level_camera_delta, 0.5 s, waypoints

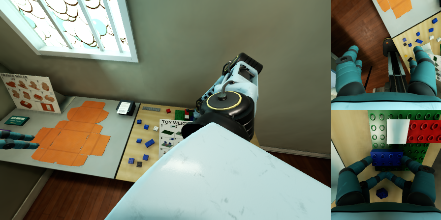R 237 749 448, 0 100 1, 13 -1 99, 56, tips 19 -34 130, 19 38 131, -19 5 124, -19 -6 124. L -413 297 55, 0 100 0, 62 0 79, 112, tips 19 66 131, 19 -66 131, -19 -66 131, -19 66 131. Base. Head -52 54. Camera 1563, 0 81 59, 100 0 0

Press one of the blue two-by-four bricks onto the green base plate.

R500516499501500500486t500536487i500446474m500482488r500518488 L499500498500500500500 B500500500 E501500
